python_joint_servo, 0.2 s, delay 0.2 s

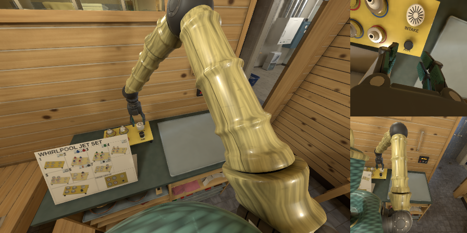R joints 132 0 24 94 -26 -43 41, 777 -17 205, 0 0 -100, -9 -100 0, 58. Torso joints 715. Base. Head -22 40. Camera 129 -32 753, 71 -28 -64, -37 -93 0
arm.servo_j([2.299, 0.007, 0.414, 1.643, -0.462, -0.752, 0.722])
arm.gripper.move(0.058)
torso.move(0.715)
base.move(0.000, 0.000, 0.000)
head.move(-0.379, 0.698)

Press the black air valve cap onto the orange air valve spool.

arm.servo_j([2.320, 0.013, 0.422, 1.639, -0.451, -0.782, 0.712])
head.move(-0.376, 0.698)
